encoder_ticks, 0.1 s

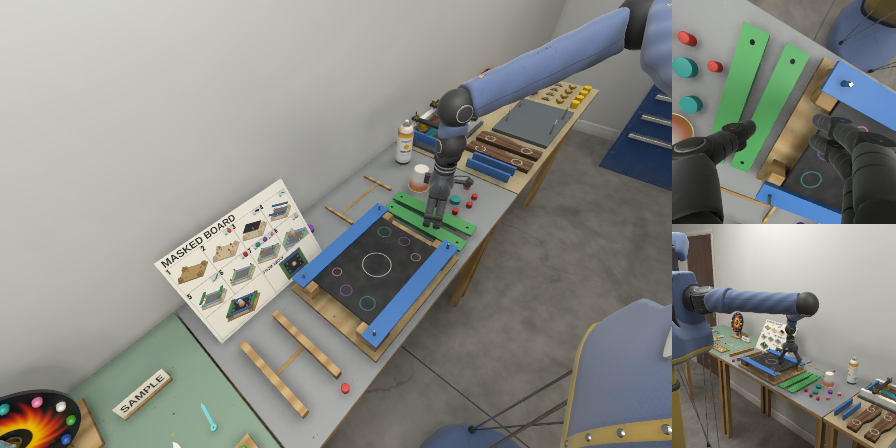R joints 103 74 -123 122 -70 -9 31, 546 -490 1010, 1 -1 -100, -25 97 -1, 72, tips 0 -49 177, 15 46 178, -15 46 178. Torso joints 891. Base. Camera 375 257 1773, 41 -53 -74, -83 -55 -7
3217,2888,647,3437,1249,1946,2405,72,0,-49,177,15,46,178,-15,46,178,891,0,0,2048

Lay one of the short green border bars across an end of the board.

3212,2908,658,3393,1241,1963,2449,73,0,-48,177,15,47,179,-15,47,178,891,0,0,2048
